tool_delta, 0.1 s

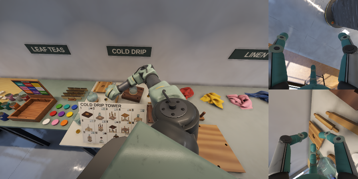R -206 573 629, -22 52 82, -42 71 -56, 37, tips 0 -27 146, 23 13 147, -23 13 146. L -355 325 -495, 0 100 0, 55 0 84, 142, tips 0 82 147, 71 -41 147, -71 -41 147. Base. Head -57 43. Camera 698, 0 69 73, 100 0 0

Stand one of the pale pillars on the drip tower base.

R545531501496526467501t500500500i500500500m500500500 L500500500500500500500 B500500500
